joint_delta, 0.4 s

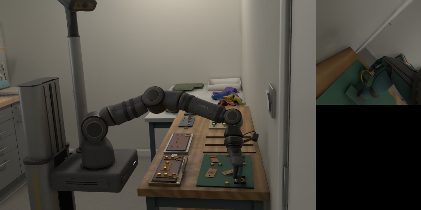R joints -16 64 -45 54 3 66 84, 610 -145 13, 1 0 -100, -1 -100 0, 21, tips 14 16 91, 14 61 92, 5 38 53. Torso joints 525. Base. Camera 585 -1309 546, -19 96 -22, 98 19 -6

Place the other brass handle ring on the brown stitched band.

R487474494513494514494485t500505499i501495499m500500501 B500500500
